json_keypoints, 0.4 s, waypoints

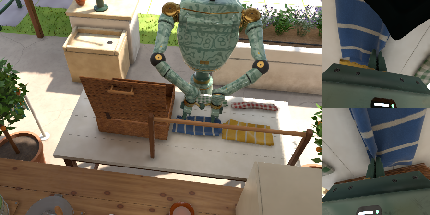R 432 -96 32, 8 -19 -98, 100 0 8, 3. L 436 86 32, 9 -4 -100, -100 -2 -8, 3. Base. Camera 1702 -59 1474, -68 -10 -73, -14 99 0
{"right": {"points": [423.0, -72.7, 149.2, 420.8, -95.7, 30.9, 443.6, -95.6, 32.7]}, "left": {"points": [425.6, 90.8, 151.2, 424.3, 85.7, 30.7, 447.3, 86.1, 32.7]}, "base": [0.0, 0.0, 0.000]}

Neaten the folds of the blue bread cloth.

{"right": {"points": [423.9, -72.5, 168.4, 421.2, -95.6, 50.1, 444.6, -95.5, 51.8]}, "left": {"points": [427.3, 90.7, 171.0, 425.5, 85.8, 50.5, 448.9, 86.1, 52.5]}}
